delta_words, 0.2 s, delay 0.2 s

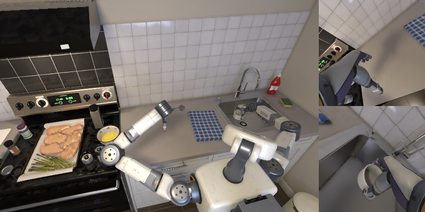R 678 987 1104, -2 99 10, -22 -10 97, 80, tips 15 0 125, 21 96 126, 4 96 126, -12 93 122, -27 92 108. L 4 717 735, 0 100 0, 22 0 -97, 96, tips 15 12 123, 21 -106 124, 4 -106 125, -13 -107 122, -28 -104 102. Base. Camera 1878, -1 62 78, 100 2 0

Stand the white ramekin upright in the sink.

R right 1 down 86 tipaway 0 close 15t500530499i499488501m500489499r501495500l500501499 L right 0 B500500500
